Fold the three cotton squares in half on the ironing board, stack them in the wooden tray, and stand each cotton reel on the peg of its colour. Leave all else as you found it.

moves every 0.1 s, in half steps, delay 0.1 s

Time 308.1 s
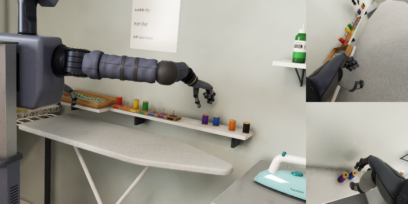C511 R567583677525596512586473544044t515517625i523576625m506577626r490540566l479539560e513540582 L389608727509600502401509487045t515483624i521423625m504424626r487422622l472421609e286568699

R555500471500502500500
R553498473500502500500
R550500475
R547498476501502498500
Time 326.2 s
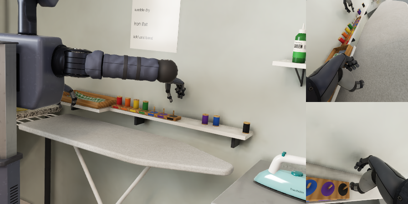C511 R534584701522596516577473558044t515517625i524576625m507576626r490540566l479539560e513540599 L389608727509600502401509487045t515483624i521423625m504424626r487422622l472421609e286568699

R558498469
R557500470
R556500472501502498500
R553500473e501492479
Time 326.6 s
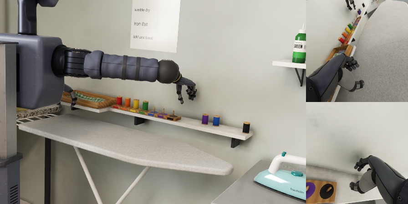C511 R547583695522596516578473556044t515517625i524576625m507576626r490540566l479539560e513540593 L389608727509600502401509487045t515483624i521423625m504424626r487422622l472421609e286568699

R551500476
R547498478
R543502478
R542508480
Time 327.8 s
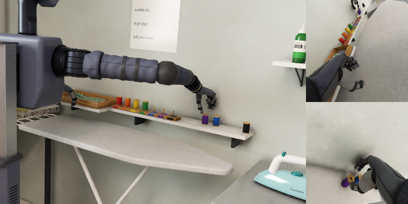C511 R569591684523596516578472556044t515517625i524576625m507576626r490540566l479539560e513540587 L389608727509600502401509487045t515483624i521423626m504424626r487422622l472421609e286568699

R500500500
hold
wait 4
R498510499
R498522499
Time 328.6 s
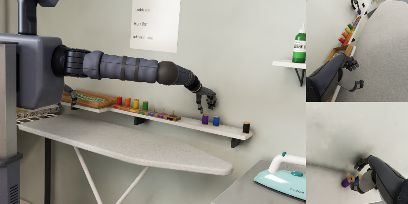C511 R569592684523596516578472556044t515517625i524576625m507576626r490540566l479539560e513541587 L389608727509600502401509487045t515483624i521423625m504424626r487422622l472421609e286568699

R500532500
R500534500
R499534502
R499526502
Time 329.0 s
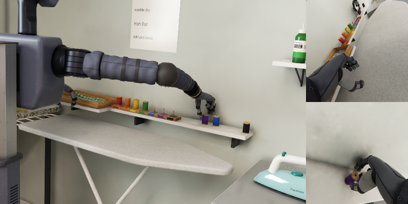C511 R569599684523596516578472556044t515517625i524576625m507576626r490540566l479539560e513542588 L389608727509600502401509487045t515483624i521423625m504424626r487422622l472421609e286568699

R498514499
hold
hold
R500500500
Rt500505500i500496500m500495500
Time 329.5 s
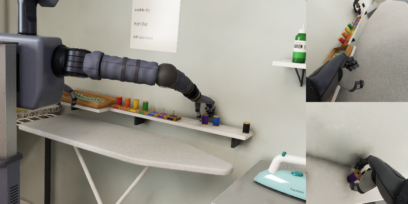C511 R569601684523596516578472556044t515517625i524576625m507576626r490540566l479539560e513543588 L389608727509600502401509487045t515483624i521423625m504424626r487422622l472421609e286568699

Ri500495500
Rt500505500i500495500m500494500
Rt500505500i500495500m500494500
R500498500t500504500i500495500m500494500
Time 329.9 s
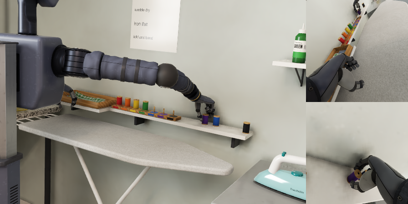C511 R569601684523596516578472556033t515522625i524571625m507570626r490540566l479539560e513543588 L389608727509600502401509487045t515483624i521423625m504424626r487422622l472421609e286568699

Rt500505500i500495500m500494500
Rt499500500i500495500m500499500
Ri500497500
Rt500508498i499498499m499496498r500500499l500500499
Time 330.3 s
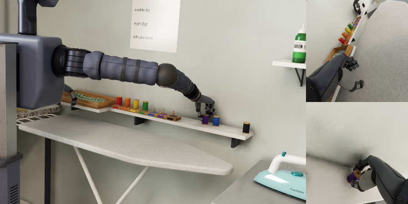C511 R569601684523596516578472556028t515523625i524566626m507567626r490540566l479539560e513543588 L389608727509600502401509487045t515483624i521423625m504424626r487422622l472421609e286568699

Rt501514497i499497499m499493498r500500497l501500498
Rl501500497
Ri499496499r500500497
Ri499495499m500494498r500500497l501500497
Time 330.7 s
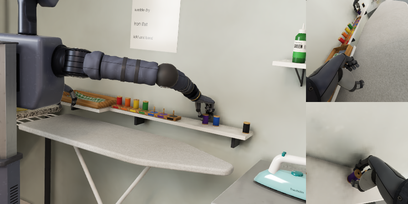C511 R569601684523596516578472556025t515526624i524566625m506566626r490540563l479539557e513543588 L389608727509600502401509487045t515483624i521423626m504424626r487422622l472421609e286568699

Rr500500497
Rr500500497l500501498
R500498500r500500497l500500498
R500486500
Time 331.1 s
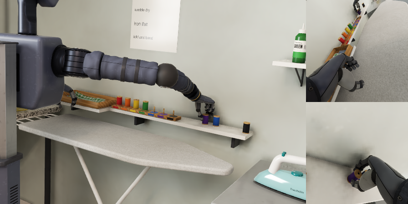C511 R569601684523596516578472556025t515526625i523566625m506566626r490540560l479539554e513543588 L389608727509600502401509487045t515483624i521423625m504424626r487422622l472421609e286568699

R500472500r500501498l500501498
R500462500
R498456499
R497448498r500501499l500501499
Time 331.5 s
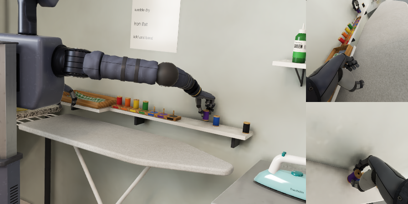C511 R569595684523596516578472556025t515526625i523566625m506566626r490541558l479540552e513542588 L389608727509600502401509487045t515483624i521423625m504424626r487422622l472421609e286568699

R495446497499500502500
R487454498
R474468507r499501499l500501499
R456478519500498500500
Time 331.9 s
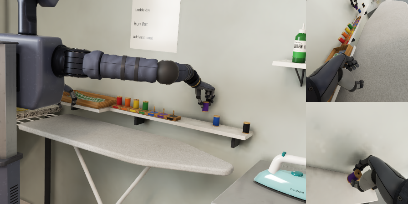C511 R566584684522596516579473556025t515526625i523566625m506566626r490542557l478541551e513539586 L389608727508600502401509487045t515483624i521423625m504424626r487422622l472421609e286568699

R440484530499496502500
R429488535e502492518
R427492536498496503500
R430496531498494503500
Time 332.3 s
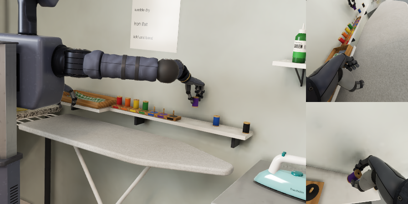C511 R554581691521596515578474557025t515526625i523566625m506566626r490542556l478542551e513538588 L389608727508600502401509487045t515483624i521423625m504424626r487422622l472421609e286568699

R433498526497492505500t501512497r500501500
R435500522497490505500
R437500523497490505500
R438500522497492505500i499495498m500493497
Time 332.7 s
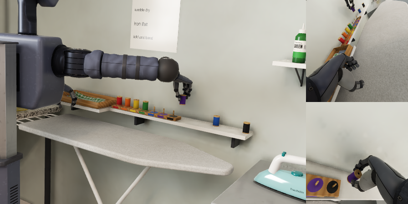C511 R537581697517598514574478564025t515526624i523566626m506566626r490543556l478542551e513538593 L389608727508600502401509487045t515483624i521423625m504424626r487422622l472421609e286568699

R443498522497492505500
R449500524498494503500
R454504523
R460512522
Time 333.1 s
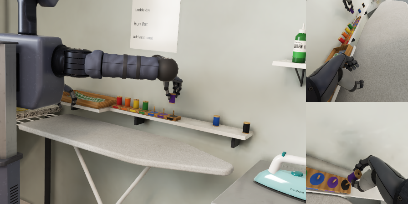C511 R525581702514598513572481567024t515525624i523565625m506565625r490543556l478542551e513538598 L389608727509600502401509488045t515483624i521423625m504424626r487422622l472421609e286568699

R468520520e498498525
R474524519t500513497i500495499m500494498
R477520516
R486514507t500514497
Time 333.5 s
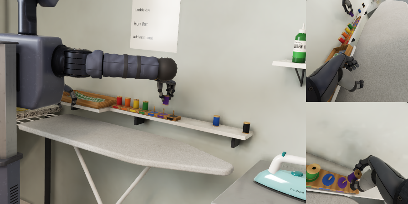C511 R519586706514598513572481567024t515525624i524565625m506565625r490543556l478542551e512539604 L389608727509600502401509487045t515483624i521423625m504424626r487422622l472421609e286568699

hold
Rm500493498
Ri499494499
hold
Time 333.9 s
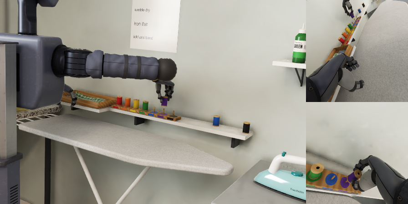C511 R519587706514598513572481567024t515526625i524565625m506566625r490543556l478542551e512539604 L389608727509600502401509488045t515483624i521423625m504424626r487422622l472421609e286568699

hold
Rt501515496
hold
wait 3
R500502500501500498500
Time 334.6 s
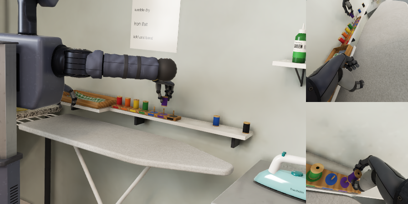C511 R519587706514598513572481567024t515526624i524565625m506566626r490543556l478542551e512539604 L389608727509600502401509487045t515483624i521423625m504424626r487422622l472421609e286568699

R501504503501500496500
R499506502501500496500
R500510500502500497500
R501514498t502514496i499494498
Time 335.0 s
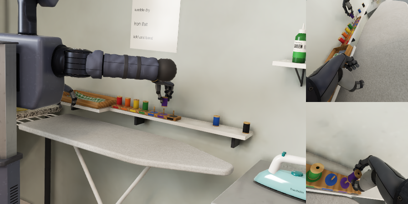C511 R519588707517598514571478567024t515526624i524565625m506566626r490543556l478542551e512540604 L389608727509600502401509487045t515483624i521423625m504424626r487422622l472421609e286568699

R500518500
R500520500
R500520500t501511498i499496499m500494498
R500520500
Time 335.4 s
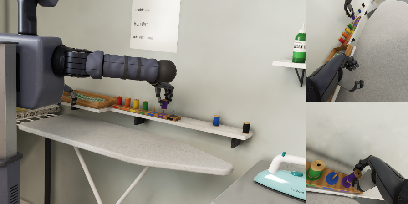C511 R519592707517598515571478567024t515526624i524565625m506565626r490543556l478542551e512541604 L389608727509600502401509487045t515483624i521423625m504424626r487422622l472421609e286568699

R500518500
R500516500
R500516500
R500514500
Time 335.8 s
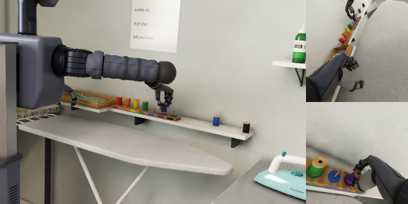C511 R519596707517598515571478567025t515525625i523565625m507565626r490543556l478542551e512542605 L389608727509600502401509487045t515483624i521423625m504424626r487422622l472421609e286568699

R500510500
R500506500
hold
hold
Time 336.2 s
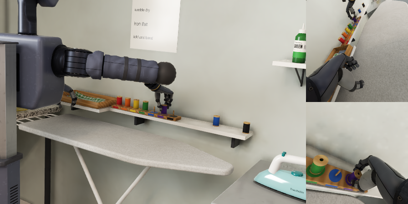C511 R519597707517598515571478566025t515525625i524565625m507565626r490543556l478542551e512543605 L389608727509600502401509487045t515483624i521423625m504424626r487422622l472421609e286568699

Rt501506499i500498500m500497499
Rt500499500i500499500m500499500
Rt500498500i500501500m500501500
Rt500497500i500503500m500503500
Rt500497500i500504500m500504500
Rt500494500i500508500m500509500r500499502l500499501
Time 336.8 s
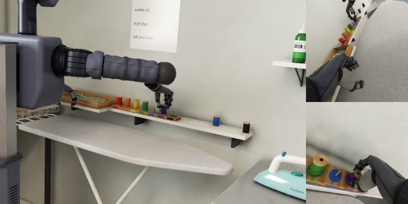C511 R519598707517598515571478566029t515523625i524567625m507567626r490543556l478542551e512543605 L389608727509600502401509487045t515483624i521423625m504424626r487422622l472421609e286568699

Ri500508500m500508500r500500504l501497503
Rr500499504l500499504
Rr500497504l500499503
Rr500497504l501499505
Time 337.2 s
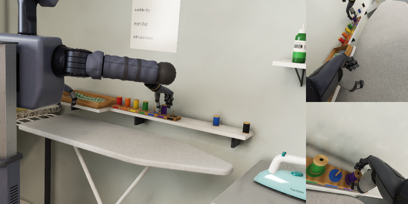C511 R519598707517598515571478566043t515517625i524576626m507576626r490542560l478540553e512543605 L389608727509600502401509487045t515483624i521423625m504424626r487422622l472421609e286568699

hold
Rr500500502l501500504
Rr500500502
hold
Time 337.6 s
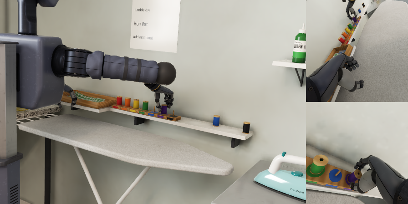C511 R519598707517598515571478566044t515517625i524576626m507576626r490540565l479539559e512543605 L389608727509600502401509487045t515483624i521423625m504424626r487422622l472421609e286568699

Rr500501501
Rr500501501
hold
R500494500
R500482500
R501470498t500501500
R498464499
